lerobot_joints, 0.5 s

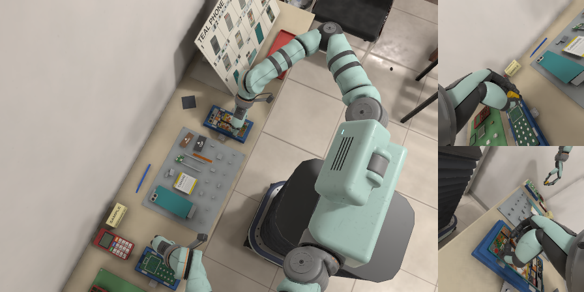R joints 70 69 -66 114 119 -57 -23, 438 -125 13, 0 5 -100, 2 100 5, 7, tips 15 26 90, 15 54 92, 5 37 62. L joints 69 106 -57 130 89 -64 73, 464 340 120, 0 0 -100, -100 -1 0, 5, tips 12 -30 104, 21 -48 105, 5 -48 105. Torso joints 195. Base. Camera 302 305 1257, 13 -26 -96, -90 -44 0
{"right_j1.pos": 69.6, "right_j2.pos": 68.7, "right_j3.pos": -65.5, "right_j4.pos": 114.4, "right_j5.pos": 119.5, "right_j6.pos": -56.6, "right_j7.pos": -23.1, "right_grip.pos": 9, "right_thumb_x.pos": 14.9, "right_thumb_y.pos": 25.5, "right_thumb_z.pos": 90.0, "right_index_x.pos": 14.8, "right_index_y.pos": 54.2, "right_index_z.pos": 91.6, "right_middle_x.pos": 5.3, "right_middle_y.pos": 36.5, "right_middle_z.pos": 62.3, "left_j1.pos": 68.7, "left_j2.pos": 105.7, "left_j3.pos": -57.4, "left_j4.pos": 129.6, "left_j5.pos": 89.1, "left_j6.pos": -64.4, "left_j7.pos": 73.2, "left_grip.pos": 6, "left_thumb_x.pos": 12.4, "left_thumb_y.pos": -30.3, "left_thumb_z.pos": 104.5, "left_index_x.pos": 20.6, "left_index_y.pos": -47.5, "left_index_z.pos": 105.4, "left_middle_x.pos": 5.0, "left_middle_y.pos": -47.9, "left_middle_z.pos": 105.1, "t1.pos": 194.8, "forward.pos": 0.0, "left.pos": 0.0, "turn_left.pos": 0.0}

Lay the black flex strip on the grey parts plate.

{"right_j1.pos": 69.6, "right_j2.pos": 68.6, "right_j3.pos": -65.5, "right_j4.pos": 114.3, "right_j5.pos": 119.4, "right_j6.pos": -56.6, "right_j7.pos": -23.1, "right_grip.pos": 1, "right_thumb_x.pos": 14.9, "right_thumb_y.pos": 30.5, "right_thumb_z.pos": 90.0, "right_index_x.pos": 15.6, "right_index_y.pos": 45.5, "right_index_z.pos": 91.5, "right_middle_x.pos": 5.3, "right_middle_y.pos": 36.6, "right_middle_z.pos": 62.4, "left_j1.pos": 68.7, "left_j2.pos": 105.7, "left_j3.pos": -57.4, "left_j4.pos": 129.6, "left_j5.pos": 89.2, "left_j6.pos": -64.4, "left_j7.pos": 73.2, "left_grip.pos": 0, "left_thumb_x.pos": 15.8, "left_thumb_y.pos": -48.4, "left_thumb_z.pos": 97.5, "left_index_x.pos": 17.1, "left_index_y.pos": -34.6, "left_index_z.pos": 100.2, "left_middle_x.pos": 4.8, "left_middle_y.pos": -41.1, "left_middle_z.pos": 102.1, "t1.pos": 194.7, "forward.pos": 0.0, "left.pos": 0.0, "turn_left.pos": 0.0}
